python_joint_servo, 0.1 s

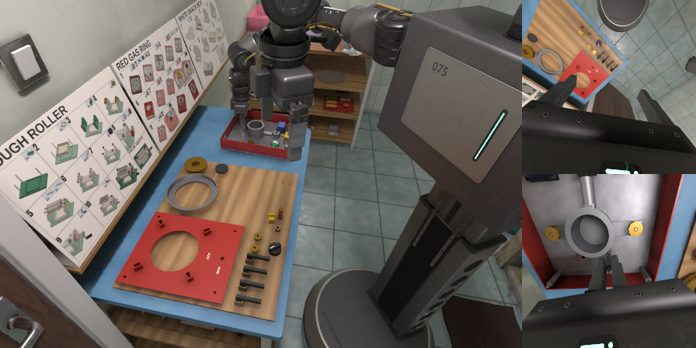R joints 81 81 -117 79 -55 5 115, 343 -678 75, 0 0 -100, 42 91 0, 11. L joints 143 -9 -118 89 -52 52 -167, 455 -48 487, 0 0 -100, 0 100 0, 110. Torso joints 855. Base. Camera 621 331 779, -24 -69 -69, -94 33 0
right.servo_j([1.409, 1.408, -2.038, 1.381, -0.952, 0.083, 2.013])
right.gripper.move(0.011)
left.servo_j([2.488, -0.157, -2.058, 1.547, -0.907, 0.916, -2.917])
left.gripper.move(0.110)
torso.move(0.855)
base.move(0.000, 0.000, 0.000)

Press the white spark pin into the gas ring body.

right.servo_j([1.396, 1.401, -2.040, 1.375, -0.936, 0.086, 2.016])
right.gripper.move(0.000)
